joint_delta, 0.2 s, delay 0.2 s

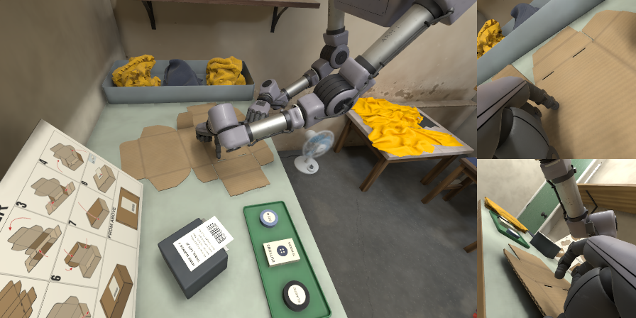R joints -22 -9 82 -92 47 62, 341 -2 29, 40 47 -79, 50 61 61, 30, tips 18 15 108, 24 77 110, 5 44 74, -11 40 66, -27 37 60. L joints 26 -6 48 -146 69 90, 520 4 13, 2 -1 -100, -15 99 -2, 71, tips 13 12 123, 26 -104 125, 5 -44 74, -11 -40 66, -27 -38 60. Torso joints 531. Base. Camera 669 618 566, -28 -66 -70, -94 33 7

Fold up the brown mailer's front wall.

R516499492511508488483t489511497i500500499m500500500r500499500l500500500 L492501481496492487484t508489503i499512502m500500500r500500500l500500501 T499 B500500500
